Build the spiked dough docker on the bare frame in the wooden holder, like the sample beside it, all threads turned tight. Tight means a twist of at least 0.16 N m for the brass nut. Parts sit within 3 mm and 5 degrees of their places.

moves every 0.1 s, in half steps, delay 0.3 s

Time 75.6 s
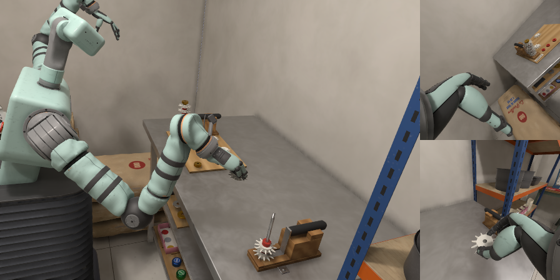C525 R532613436544577546571501430016t513519605i512559605m506537553e463646426 L387562621500600500407500462081t513510603i518411604m503411605e320575612

R521482398500508498500
R518488407500504498500
R515494419
R512498443
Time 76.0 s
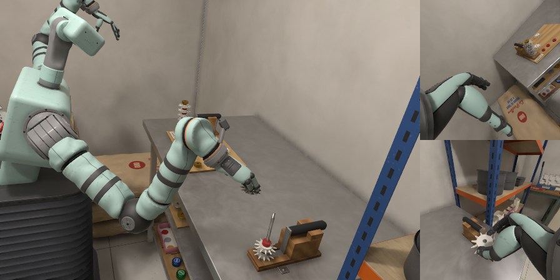C525 R538608411550577539561501421016t514519604i513559605m506537553e464638412 L388562621500600500407500462081t513510603i518411604m503411605e320575612

R508498465
R503498484500502500500t500507499i501494499
Rt499505499i500496499m500500501
R498498500500502498500m500500502
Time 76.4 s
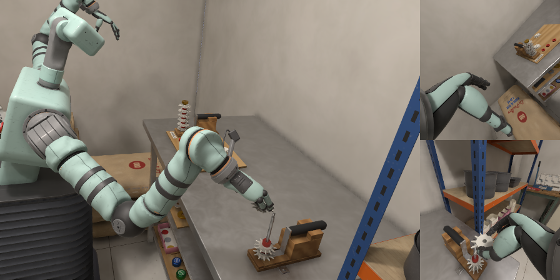C525 R541608395551577539560501420017t514519604i513559605m506537553e462634405 L388562620500600500407500462081t513510603i518411604m503411605e320575612

Rt500505499m500500503
hold
hold
hold
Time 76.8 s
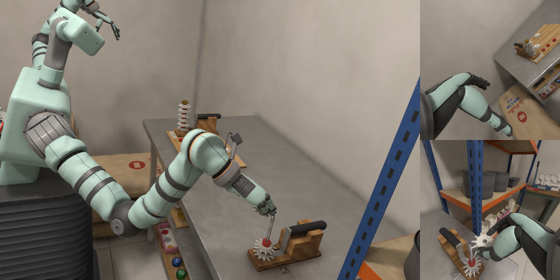C525 R542608394552577538559500419017t513519604i513559605m506537555e462634405 L388562621500600500407500462081t513510603i518411604m503411605e320575612

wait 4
R496496500
hold
hold
hold
R509496509
R521498519
R526500522
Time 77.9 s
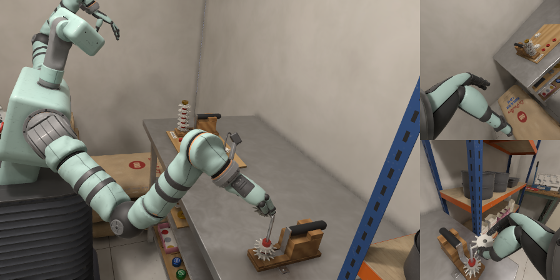C525 R541608394552577538559500419017t513519604i512559605m506537556e462634405 L388562621500600500407500462081t513510603i518411604m503411605e320575612

R525500520
R521504517500500500500
R513510509
R504512504
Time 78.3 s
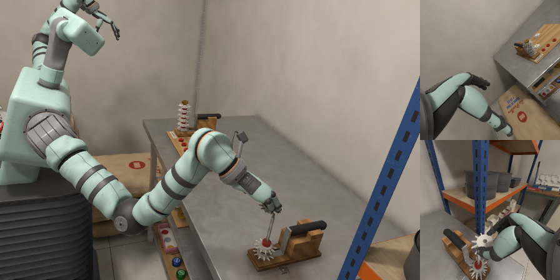C525 R547608399552577538559500419017t513519604i512559605m506537556e464633407 L388562621500600500407500462081t513510603i518411604m503411605e320575612

R498512500
R498512500e491508493
R498512500
R498512498
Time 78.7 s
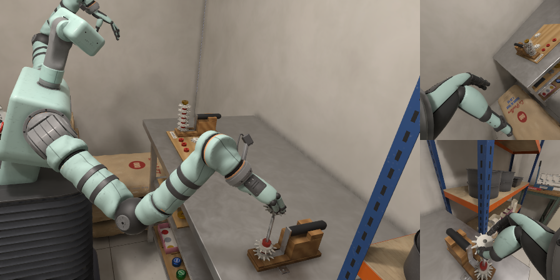C525 R549611400551577538559500419017t513519604i512559605m506537556e464633408 L388562621500600500407500462081t513510603i518411604m503411605e320575612

R498514498
R498516500
R498522500
R498540500
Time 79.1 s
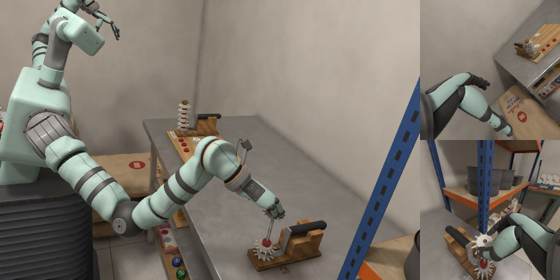C525 R549614400552577538559500419017t513519604i512559605m506537556e462635407 L388562621500600500407500462081t513510603i518411604m503411605e320575612

R498558498
R498564498
R496558500
R496542500
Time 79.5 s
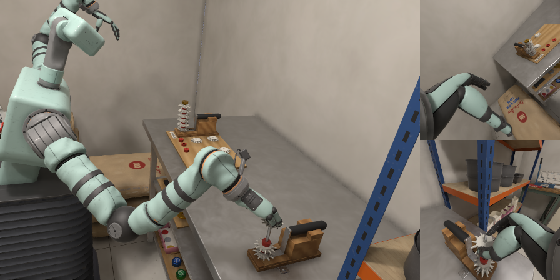C525 R549622400551577538559500419017t513519604i512559605m506537556e460639406 L388562621500600500407500462081t513510603i518411604m503411605e320575612

R498524498t501503500i501496500
R498510500t500501500i500499500
Rt500499500i500501500
Rt500499500
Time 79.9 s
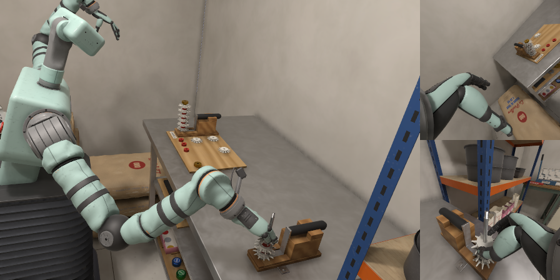C525 R549634400552577538559500419017t513519604i512560605m506537556e454647406 L388562621500600500407500462081t513510603i518411604m503411605e320575612

Rt500498500i500502500
Rt500497500i500502500
Rt500494500i500506500m500500501
Rt499493500i500506500m500500503
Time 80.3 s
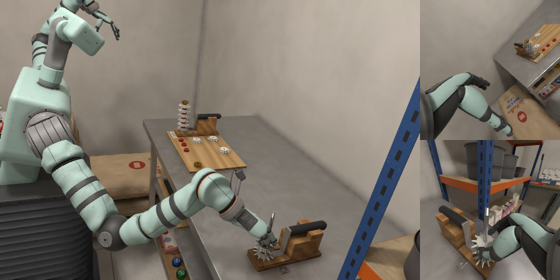C525 R549635400552577538559500419019t513518604i513561605m506537556e453647406 L388562621500600500407500462081t513510603i518411604m503411605e320575612

Rt499496500i500506500m500499504
Ri500502500m500500504
Ri500499500m500500503
hold
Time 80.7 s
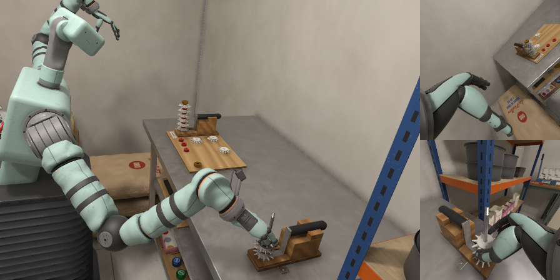C525 R549635400551577538559500419028t513512604i513567605m506537559e453647406 L388562621500600500407500462081t513510603i518411604m503411605e320575612

Ri500499500
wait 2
R487478491
R473460486
R448456495
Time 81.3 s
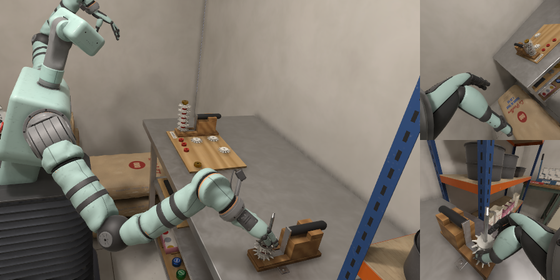C525 R549635400551577538559500419028t513511604i513567605m506537562e453647406 L388562621500600500407500462081t513510603i518411604m503411605e320575612

R429462515500498500500
R437480546500490500500
R453496575500482502500
R462506591500480502500e491524523
